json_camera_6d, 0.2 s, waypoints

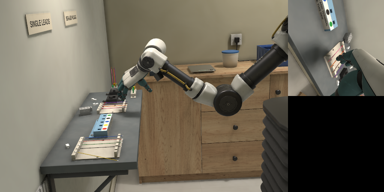R -32 -8 1274, 12 60 79, -96 28 -7, 96, tips 15 -12 123, 21 106 124, 4 106 125, -13 107 122, -28 104 102. Base. Camera 1267, -7 -96 -28
{"arm": {"position": [-0.032, -0.008, 1.274], "rotation": [0.265, 0.751, -0.605, -0.956, 0.284, -0.067], "gripper": 0.096, "thumb": [0.015, -0.012, 0.123], "index": [0.021, 0.106, 0.124], "middle": [0.004, 0.106, 0.125], "ring": [-0.013, 0.107, 0.122], "little": [-0.028, 0.104, 0.102]}, "base": [0.000, 0.000, 0.000]}

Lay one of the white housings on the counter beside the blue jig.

{"arm": {"position": [-0.042, -0.007, 1.256], "rotation": [0.254, 0.705, -0.663, -0.959, 0.270, -0.081], "gripper": 0.096, "thumb": [0.015, -0.012, 0.123], "index": [0.021, 0.106, 0.124], "middle": [0.004, 0.106, 0.125], "ring": [-0.013, 0.107, 0.122], "little": [-0.028, 0.104, 0.102]}, "base": [0.000, 0.000, 0.000]}
